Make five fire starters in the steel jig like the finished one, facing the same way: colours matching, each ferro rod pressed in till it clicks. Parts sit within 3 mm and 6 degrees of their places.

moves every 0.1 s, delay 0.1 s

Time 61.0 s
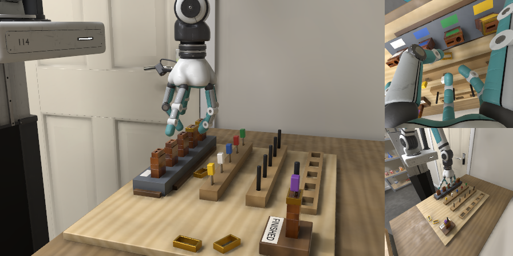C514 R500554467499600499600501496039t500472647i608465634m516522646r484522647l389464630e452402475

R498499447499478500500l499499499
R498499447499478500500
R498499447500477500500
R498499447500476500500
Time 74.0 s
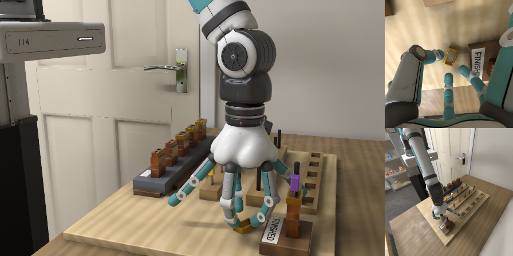C514 R520573400500600500511500401039t500473647i613463629m516522646r484522647l392465633e464434437

hold
R500505500t500503500r501499500
R500510500t500506500m497497501r503496500
R499511500
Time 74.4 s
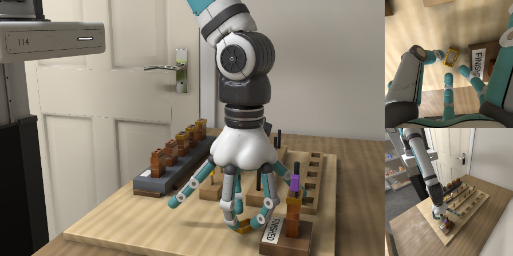C514 R520574400500600500512500401038t500474647i613463629m516522646r484522647l392465633e464435437

R499507500500500500500t500506500m497496500r503496500
R498503500t500506500m497495500r503496500
Rt500506500m498496500r503496500
Rt500506499m498496500r503496499
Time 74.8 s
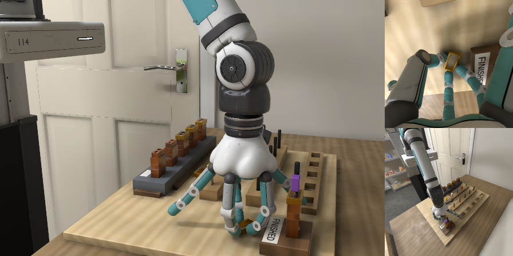C514 R520578400500600500512500401024t500482647i613463629m512517647r487517647l392465633e465437436

Rt500502499m500499500r504495500
Rt500504498m498498499r501498499l496498496
R499499499t500507496i497501503m496495497r503497497l498499498
R499490500t500508496i494502505l501500501
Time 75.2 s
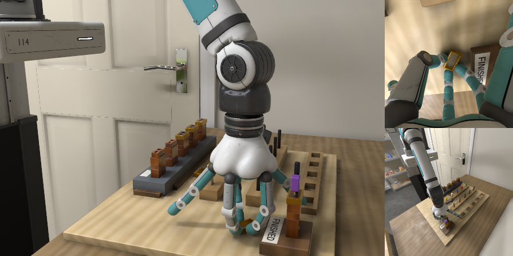C514 R520578400500600500512500401020t500483647i613463629m512516647r489514647l391465633e465437436

R498478501500499500500t500506497i494502505r503498498l503501502
R494467506500496500500t500504498i494502505r502499499
R487462514500492500500i494502504m497495497
R478465524500489500500i494502504l504501503
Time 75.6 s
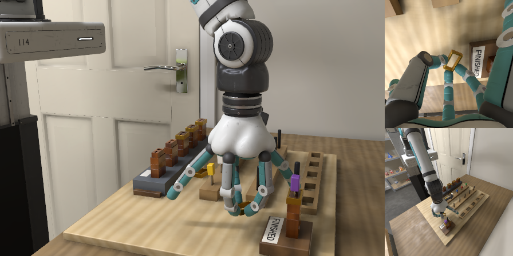C514 R519570401500600500514500401019t500485647i607465634m511516647r489514646l395466636e463431438

R471473531500486500500i495502504l506502504
R467482536500484500500
R466488538500483501500i497501502r503498499
R465491538501482501500r503499499l502501501
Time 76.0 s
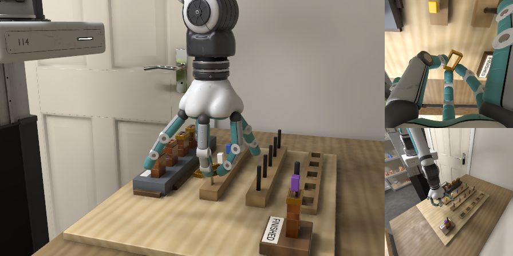C514 R506558415500600499536499407020t500484647i601468639m511516647r489514646l400468639e455415446

R465493538501482500500
R464494538500484500500
R465495537500486500500
R469496533501489501500
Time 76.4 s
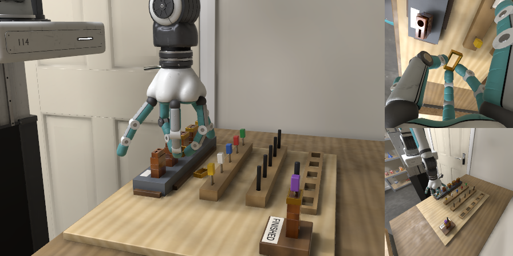C514 R492555432500600499558499419020t500484647i598468640m512516647r490515646l402468640e448404454

R474497528501492501500m496495497l499499500
R482501519501495500500i501499500
R490504510500497500500
R495504504
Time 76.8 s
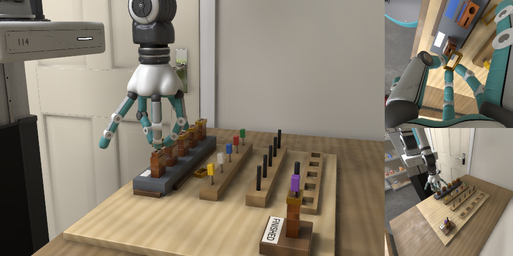C514 R482555442500600500567500426020t500484647i599468640m512516647r490515646l400467640e444399459

hold
hold
Rt500503499i501500499l500500499
hold
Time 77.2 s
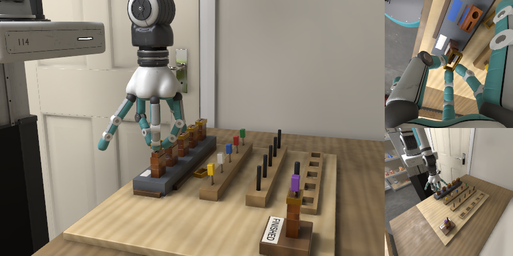C514 R482556443500600500567500426020t500484647i600467640m512516647r490515646l401468640e445400460

hold
R499499499i499500500l499500500
R499500499
R499500499
hold
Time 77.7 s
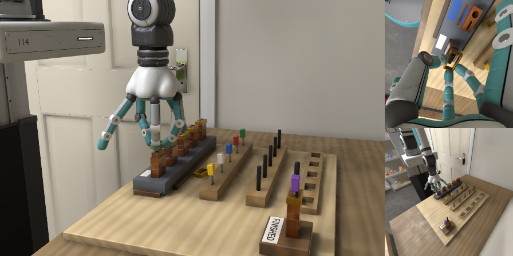C514 R482556443500600500567500426020t500484647i599467639m512516647r490515646l400467639e445400460

hold
R497501499503502500500
R496502499504503500500
R497502499503502500500
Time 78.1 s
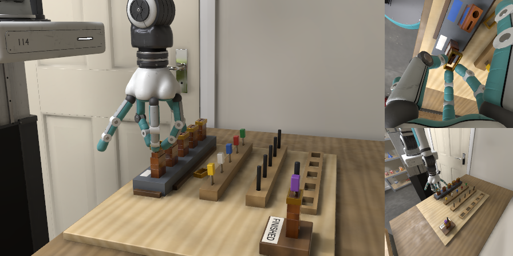C514 R481556442499600502566502425020t500484647i599468639m512516647r490515646l400468640e445400459

R499502500
R499502500
R499503500
R499505499
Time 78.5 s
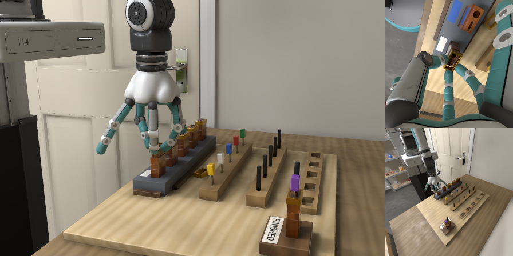C514 R481558442499600504565503424020t500484647i599468639m512516647r490515646l400468640e446401457

R499507499
hold
R498501500
hold
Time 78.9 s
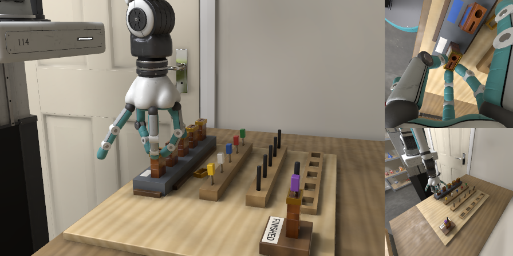C514 R481560442499600504565503424020t500484647i599468639m512516647r490515646l400468640e448403457

hold
R499500500m496496498r501500500
Rt500501499m499499499
Rt500499500m501500500r500501500
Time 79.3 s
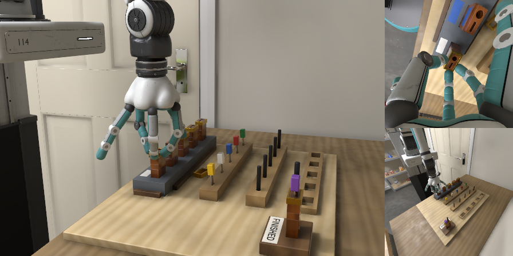C514 R481560442499600504565503424020t500484647i599468639m511516647r489515646l400468640e448403456

Rm501501500r500501500
Rt500499500r499501500
R499498499t500499500m500501500r499501500
R499490499t500497500m502503500r498503500
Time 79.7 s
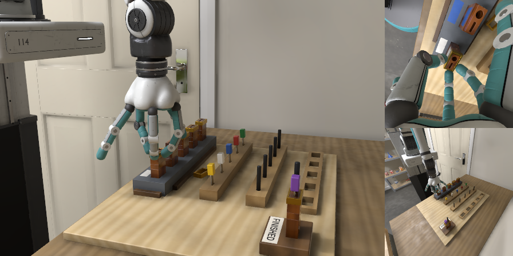C514 R481560443499600504565503424023t500482647i599468639m513517647r489516646l400468640e448403456

R501481501500500499500t500492500i505499497m504505500r496506500l496499497
R510480509501498496500t500491500i509497494m504506500r495506500l492497494
R520485518502496493500t500494499i511497492m502504500r497504500l490497492
R526489524504494490500i508497493m500501500l491497493
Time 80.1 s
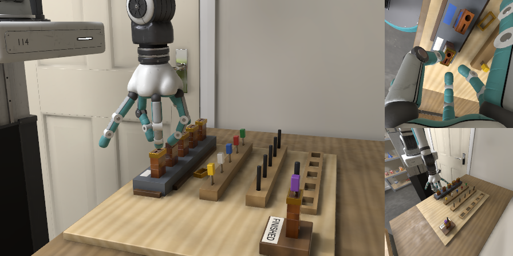C514 R483554444502600504566502425034t500476647i603466637m515521647r486520646l397467637e444399459

R527490526505492488500i505498495l494498495
R524490525506491487500i503499497m500499500
R520490523507492487500
R518491520507492487500i502500499
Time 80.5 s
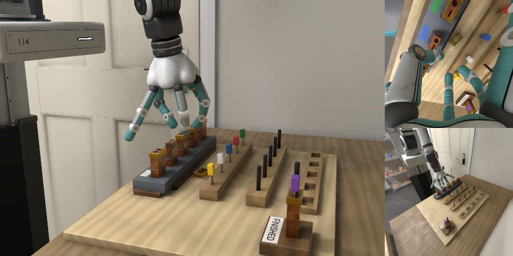C514 R496550456519597513575495434038t500473646i611464630m516522647r484522646l388463630e443397464

R518491519507491487500l500500499
R518491521509490486500
R519491522511489485500l499500499
R522493523513488484500l498499498
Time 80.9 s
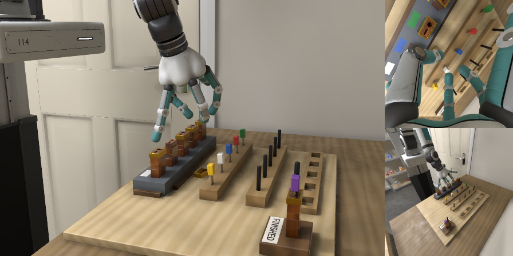C514 R504547465532591525580488442038t500473646i613463629m516522647r484522646l390464631e443397464

R525497523515487482500l498499498
R523506521516487483500l496499496
R519517516515488487500
R512522509511492491500
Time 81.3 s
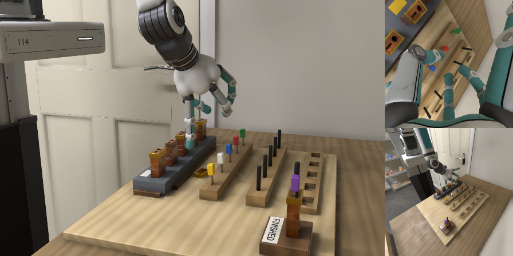C514 R515546476545572552587478455038t500473646i613463629m516522647r484522646l390464632e451405459

R504521504507495495500
R498513501
R497505500
hold
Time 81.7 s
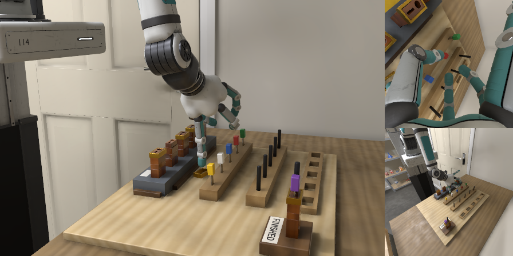C514 R518554478546565561588477459038t500473646i613463629m516522647r484522646l389464631e460416453

hold
R499500499
R498505499
R498509500500500499500
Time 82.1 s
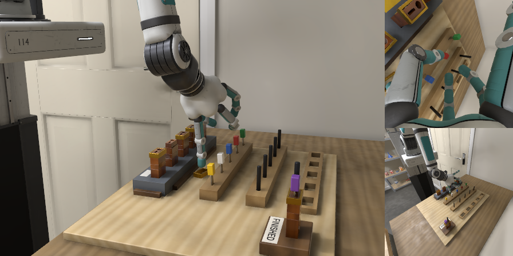C514 R518554478546565561588477459038t500473646i613463629m516522647r484522646l389464631e461417452

R498507500
R499503498
R499501490
R498500482
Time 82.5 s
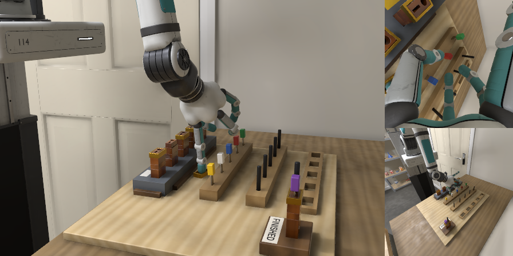C514 R518557478546564561588476459038t500473646i613463629m516522647r484522646l389464631e462419451

R494499471
R490499463
R487499460l497499497
R485500460l498499498
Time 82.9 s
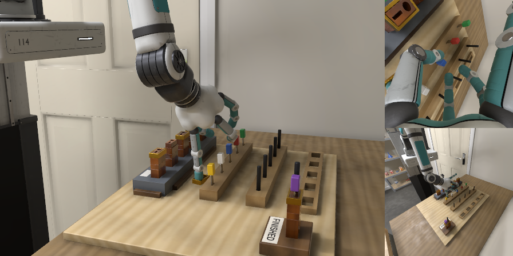C514 R516557467546564561588476459038t500473646i613463629m516522647r484522646l390464632e459420444

R483500460
R482500460
R481499460l497499497
R481499461
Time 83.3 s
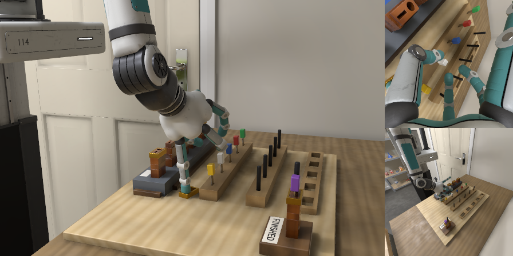C514 R509557449547564561588476458038t500473646i613463629m516522647r484522646l390464632e453422434

R479499466l496499496
R478500471
R481500478l497499497
R486497485
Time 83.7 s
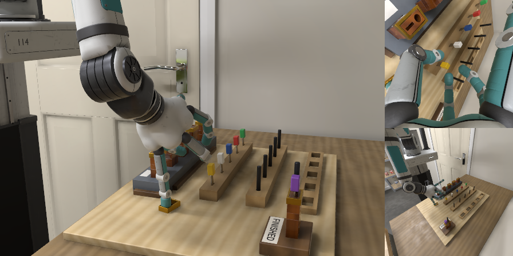C514 R500558433547564561588476458038t500473646i613463629m516522647r484522646l389464631e446423425

R492489494
R496482497499501501500l498499498
R493491491491504507500l497499497
R487506483483508513500
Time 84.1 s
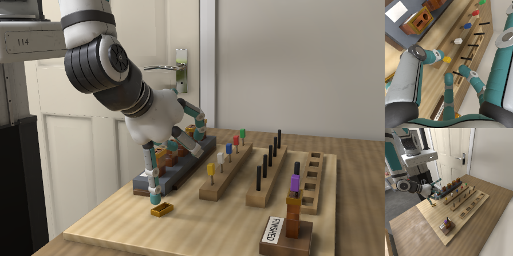C514 R496553430546566559588477458038t500473646i613463629m516522647r484522646l389464631e442420424

R485512481480511516500
R487512483480511518500
R490512487481510519500
R492513489483510519500
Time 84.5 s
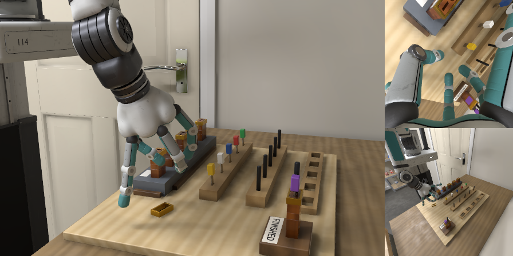C514 R490559421534589531585485450038t500473646i613463629m516522647r484522646l389464630e440412432

R494513491486509517500
R496513494489507514500
R496513496491506512500
R496513496492506511500
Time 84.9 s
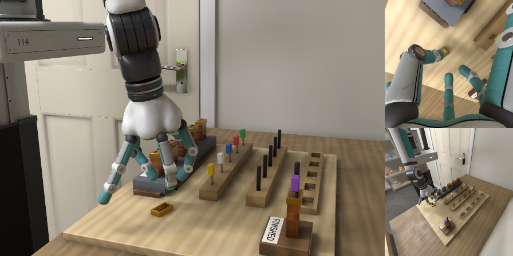C514 R488565417514598510582494442038t500473646i613463629m516522647r484522646l389464630e445411438

R497514497493505510500
R499516498494504509500
R499512499496503506500
R498505500
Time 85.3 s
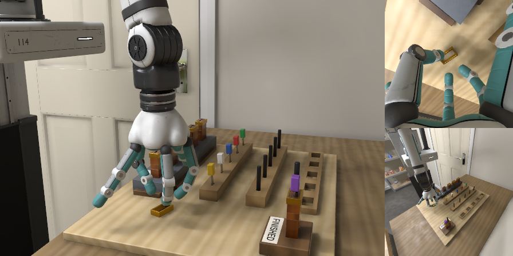C514 R487572415501600500578499438038t500473646i613463629m516522647r484522646l389464630e452415440

R498500500
hold
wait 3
R499499501
hold
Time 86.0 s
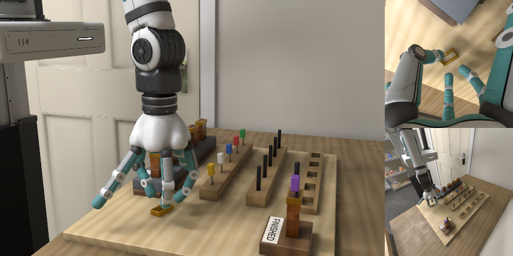C514 R487572415500600499578500437038t500473646i613463629m516522647r484522646l389464630e453417440

hold
R499508501501498500500m499499500l499500499
R499515501501496500500t500504500m497496500r502497500
R499514500500497500500r503496500
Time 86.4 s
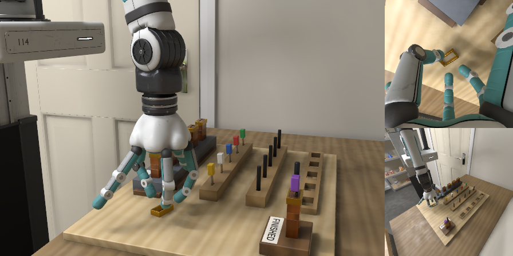C514 R487574416500600500578500438038t500473646i613463629m516522647r484522646l389464631e454418440

R499508500t500504500m497496499
Rt500504500m496495499r503496500
Rt500504500m497496500r503496500
Rt500504500
